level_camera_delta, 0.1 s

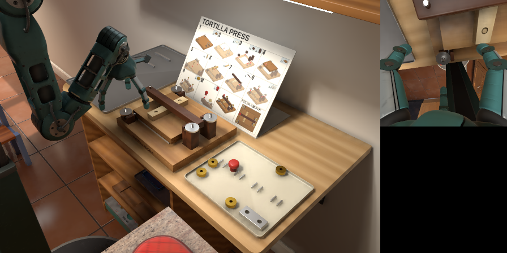R -219 606 942, -1 100 2, 4 2 -100, 142, tips 0 -78 152, 69 40 153, -70 40 153. Base. Camera 723, -1 61 79, 100 1 0

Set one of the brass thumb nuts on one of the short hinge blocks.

R527484502510499495480t500510500i490494500m510494500 B500500500
